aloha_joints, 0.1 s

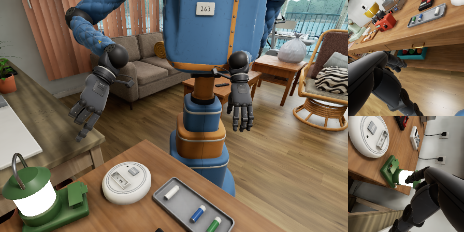R joints 11 59 -41 114 -4 -72 25, 433 -448 156, 10 -72 -69, 97 23 -10, 71, tips 17 -13 122, 29 105 123, 6 44 74, -13 40 66. L joints -19 1 -35 117 -31 -68 34, 296 61 74, 0 0 -100, -100 0 0, 96, tips 17 13 122, 29 -106 123, 6 -107 125, -18 -107 121. Torso joints 476. Camera 897 -202 456, -85 5 -52, 5 100 2
[-0.334, 0.020, -0.611, 2.045, -0.543, -1.180, 0.596, 1.00, 0.017, 0.013, 0.122, 0.029, -0.106, 0.123, 0.006, -0.107, 0.125, -0.018, -0.107, 0.121, 0.199, 1.037, -0.709, 1.992, -0.069, -1.252, 0.429, 0.74, 0.017, -0.013, 0.122, 0.029, 0.105, 0.123, 0.006, 0.044, 0.074, -0.013, 0.040, 0.066, 0.476]

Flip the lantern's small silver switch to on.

done
